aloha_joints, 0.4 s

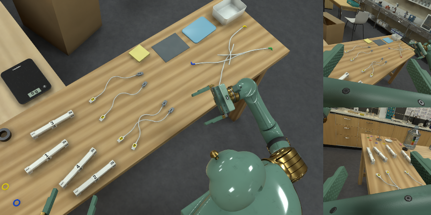R joints 23 32 6 117 -95 92 -101, 437 -176 240, 14 99 -7, 90 -10 42, 110. L joints 12 52 62 125 -92 100 -38, 352 383 411, 69 -71 -13, -70 -70 12, 110. Torso joints 283. Camera 53 352 1414, 36 -30 -88, -56 -82 6
[0.208, 0.910, 1.084, 2.176, -1.597, 1.745, -0.670, 1.00, 0.399, 0.560, 0.113, 2.035, -1.650, 1.614, -1.767, 1.00, 0.283]

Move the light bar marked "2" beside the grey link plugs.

[0.423, 0.989, 0.698, 2.029, -1.649, 1.823, -0.925, 1.00, 0.399, 0.560, 0.114, 2.036, -1.649, 1.614, -1.766, 1.00, 0.283]
